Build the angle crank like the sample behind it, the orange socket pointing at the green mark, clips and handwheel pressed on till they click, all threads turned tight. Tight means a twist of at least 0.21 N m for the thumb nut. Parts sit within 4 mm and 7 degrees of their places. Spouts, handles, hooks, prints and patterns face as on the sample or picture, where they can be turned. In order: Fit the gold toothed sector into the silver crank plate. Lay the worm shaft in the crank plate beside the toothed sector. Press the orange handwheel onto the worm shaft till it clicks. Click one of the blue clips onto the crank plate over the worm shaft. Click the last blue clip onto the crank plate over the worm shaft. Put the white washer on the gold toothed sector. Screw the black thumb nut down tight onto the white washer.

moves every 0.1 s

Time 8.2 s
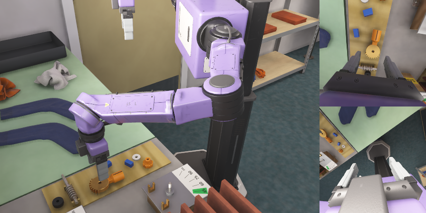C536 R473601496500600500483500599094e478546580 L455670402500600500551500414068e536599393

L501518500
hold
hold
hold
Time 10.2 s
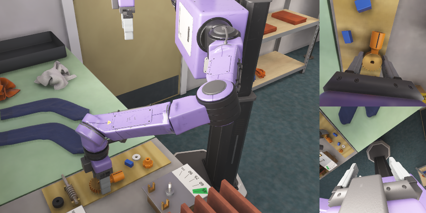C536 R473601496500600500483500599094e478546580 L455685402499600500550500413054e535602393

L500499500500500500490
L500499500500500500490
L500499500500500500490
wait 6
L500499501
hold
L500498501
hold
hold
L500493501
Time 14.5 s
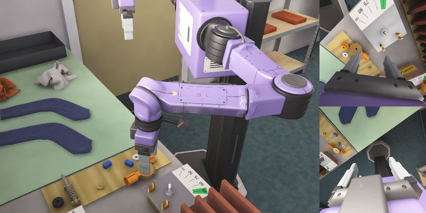C536 R473601496500600500483500599094e478546580 L492656396498600497473497404066e577601397

L497503513498525501500
L497503513498525501500
L497503514498526500500
L497503513498526500500
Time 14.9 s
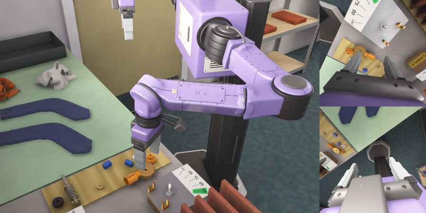C536 R473601496500600500483500599094e478546580 L491657401496600496448494415066e577601397

L497503513498526500500
L497504513498525501500
L497504513498525501500
L497504513498526501500
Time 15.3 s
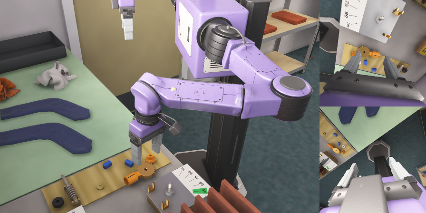C536 R473601496500600500483500599094e478546580 L490658404494600495427492433066e577602397

L497504512498526501500
L497505512498526501500
L497505511498525501500
L497506510498525501500
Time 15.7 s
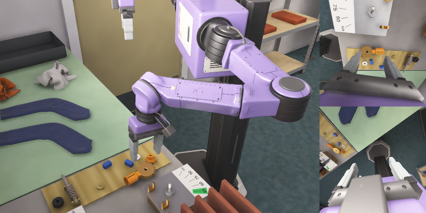C536 R473601496500600500483500599094e478546580 L489659408492600495411490456066e577602397

L497506510498526501500
L498507510499526501500
L498507509499526501500
L498507508499525501500
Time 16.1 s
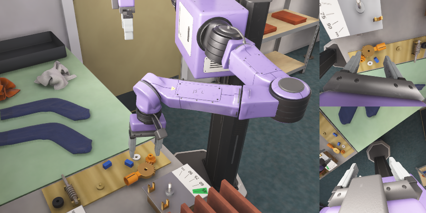C536 R473601496500600500483500599094e478546580 L488662411489599496402489483066e577603397

L498508508498525501500
L498508507498525502500
L498509506499526502500
L499510505499526502500
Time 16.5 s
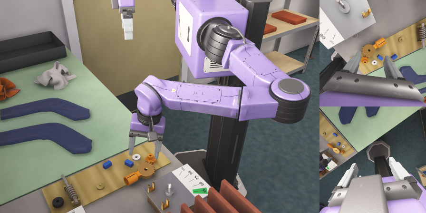C536 R473601496500600500483500599094e478546580 L488664413487599498401487510066e577604397

L499511504499526502500
L499512504500526502500
L499513503500525502500
L500513502500525502500
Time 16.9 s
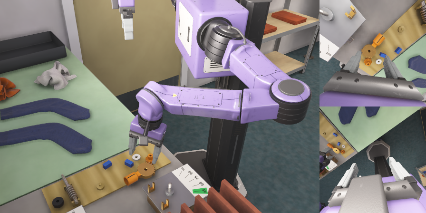C536 R473601496500600500483500599094e478546580 L487668414485599501408485537066e578604398

L500513501500525502500
L500513501500526502500
L500514501500526502500
L500514501500525502500
